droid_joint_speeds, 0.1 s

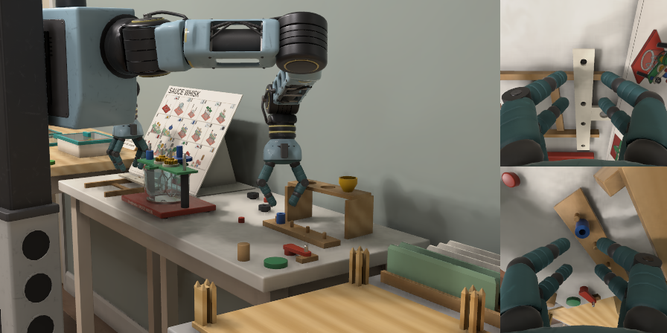R joints 97 57 -120 113 -94 76 -83, 395 -267 69, -12 -12 -98, 74 -67 -1, 29, tips 19 -23 131, 19 23 131, -19 22 131, -19 -22 131. L joints 94 69 -118 92 -89 65 12, 465 403 54, 0 0 -100, 98 -19 0, 38, tips 18 27 131, 19 -27 131, -19 -27 131, -19 27 131. Torso joints 716. Base. Camera -755 -1329 430, 69 70 -18, 71 -70 0

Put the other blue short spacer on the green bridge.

[0.00, -0.01, 0.00, -0.01, 0.00, 0.00, 0.00, 0.74, 0.000, 0.000, 0.000, 0.000, 0.000, 0.000, 0.000, 0.000, 0.000, 0.000, 0.000, 0.000, 0.00, -0.01, 0.00, -0.01, 0.01, 0.00, -0.01, 0.66, 0.000, 0.000, 0.000, 0.000, 0.000, 0.000, 0.000, 0.000, 0.000, 0.000, 0.000, 0.000, 0.000, 0.000, 0.000, 0.00]
